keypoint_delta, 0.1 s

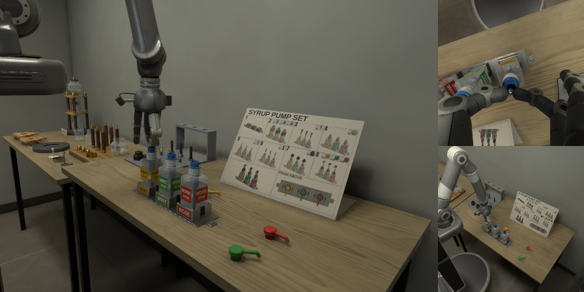R -206 217 902, 0 100 0, -42 0 91, 7, tips 0 -17 158, 30 94 177, 0 13 160, -30 101 174. Base. Camera 381, 1 23 97, 100 -3 0

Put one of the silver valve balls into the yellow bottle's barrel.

R500499500502500496498500504t500497500i500500500m500502500r500500500
